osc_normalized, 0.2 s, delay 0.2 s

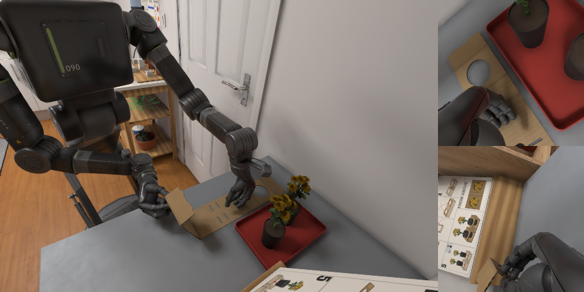R 454 -23 873, 93 27 24, 34 -87 -35, 2, tips 15 38 124, 24 56 125, 5 56 125, -9 40 59, -21 40 53. L 555 147 809, -9 -53 -84, -25 -81 54, 36, tips 15 -21 125, 21 -72 125, 4 -72 125, -12 -73 122, -28 -75 109. Base. Camera 775 -229 1339, -51 64 -58, 75 66 6

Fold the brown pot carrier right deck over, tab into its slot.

[0.001, 0.020, 0.005, -0.126, 0.031, -0.002, 1.00, 0.000, 0.000, 0.000, 0.000, 0.000, 0.000, 0.000, 0.000, 0.000, -0.006, 0.006, -0.002, -0.002, 0.005, -0.011, 0.000, 0.000, 0.000, 0.000, 0.000, 0.000, 0.10, 0.000, 0.000, 0.000, 0.000, 0.000, 0.000, 0.000, 0.000, 0.000, 0.000, 0.000, 0.000, 0.000, 0.000, 0.000, 0.000, 0.000, 0.000]
